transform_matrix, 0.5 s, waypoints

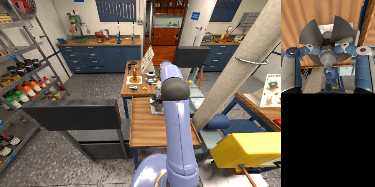R 589 -22 164, 0 0 -100, 82 -57 0, 39, tips 0 -28 132, 27 8 132, -22 17 132. Base. Camera 25 150 682, 75 -2 -66, -3 -100 0
matrix: 0.571 0.821 -0.003 0.589 0.821 -0.571 -0.001 -0.022 -0.002 -0.002 -1.000 0.164; gripper: 0.039; thumb: 0.000 -0.028 0.132; index: 0.027 0.008 0.132; middle: -0.022 0.017 0.132
base: 0.000 0.000 0.000

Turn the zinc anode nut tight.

matrix: 0.377 0.926 -0.003 0.589 0.926 -0.377 -0.001 -0.022 -0.003 -0.002 -1.000 0.164; gripper: 0.025; thumb: 0.000 -0.017 0.126; index: 0.009 0.007 0.124; middle: -0.012 0.002 0.124
